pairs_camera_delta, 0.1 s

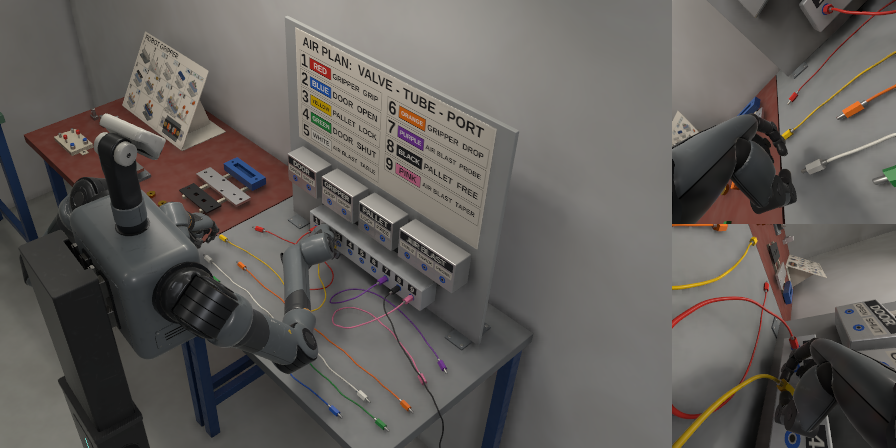R -7 72 2135, 51 35 79, -46 -67 59, 1, tips 16 33 107, 25 56 109, 6 45 63, -14 43 56. L -393 59 2189, -13 67 73, -53 57 -62, 9, tips 17 -29 108, 25 -64 109, 6 -44 75, -13 -40 67. Base. Camera 1485, 0 -77 -63

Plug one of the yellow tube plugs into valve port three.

R: position x=+4 y=-4 z=+0 rotation rx=+2.5 ry=+1.1 rz=-3.0 grip=-1 thumb thumb_x=+3 thumb_y=+11 thumb_z=-4 index index_x=-1 index_y=-10 index_z=-6 middle middle_x=+0 middle_y=+0 middle_z=+0 ring ring_x=+0 ring_y=+0 ring_z=+0 | L: position x=+1 y=+0 z=+1 rotation rx=-0.1 ry=+0.0 rz=+0.0 grip=-1 thumb thumb_x=+0 thumb_y=+0 thumb_z=+0 index index_x=+0 index_y=+0 index_z=+0 middle middle_x=+0 middle_y=+0 middle_z=+0 ring ring_x=+0 ring_y=+0 ring_z=+0 | base forward=+0 left=+0 turn_left=+0.0
